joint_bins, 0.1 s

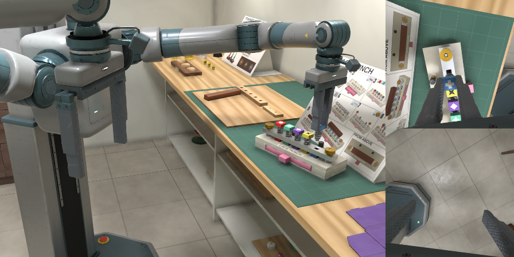R joints -1 116 20 119 -58 92 -145, 400 -451 1071, 0 0 -100, 0 -100 0, 128. L joints 95 20 -83 65 -89 100 12, 741 145 943, -1 0 -100, -55 -83 0, 23. Torso joints 588. Base. Camera 774 -987 1382, -32 86 -39, 94 35 0

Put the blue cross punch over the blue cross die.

128 128 128 128 128 128 128 255 127 128 128 129 127 127 128 0 128 128 128 128
